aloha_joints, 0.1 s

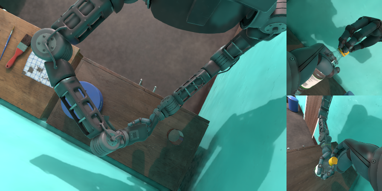R joints 88 40 -94 87 -55 72 107, 516 -111 216, -1 0 -100, -38 93 1, 21, tips 5 28 122, 24 62 124, 8 67 125, -10 43 56. L joints 6 -1 -37 89 19 -1 71, 533 -145 151, 27 -96 1, -96 -27 -7, 8, tips 19 -28 122, 23 -54 125, 5 -48 122, -12 -56 120. Torso joints 361. Base. Camera 455 -102 1025, -10 -2 -99, -22 98 0
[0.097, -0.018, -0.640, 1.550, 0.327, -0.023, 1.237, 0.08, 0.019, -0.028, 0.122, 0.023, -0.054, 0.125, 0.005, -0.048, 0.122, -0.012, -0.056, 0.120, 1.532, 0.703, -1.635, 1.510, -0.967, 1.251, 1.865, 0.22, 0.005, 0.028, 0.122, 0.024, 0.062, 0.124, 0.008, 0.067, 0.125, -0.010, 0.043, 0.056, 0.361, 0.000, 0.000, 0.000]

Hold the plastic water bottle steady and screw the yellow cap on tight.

[0.084, -0.022, -0.641, 1.534, 0.325, 0.001, 1.235, 0.00, 0.018, -0.051, 0.116, 0.020, -0.038, 0.119, 0.005, -0.048, 0.122, -0.012, -0.054, 0.120, 1.571, 0.817, -1.689, 1.689, -1.094, 0.985, 2.262, 0.05, 0.025, 0.060, 0.110, 0.021, 0.047, 0.118, 0.005, 0.049, 0.118, -0.010, 0.043, 0.056, 0.361, 0.000, 0.000, 0.000]
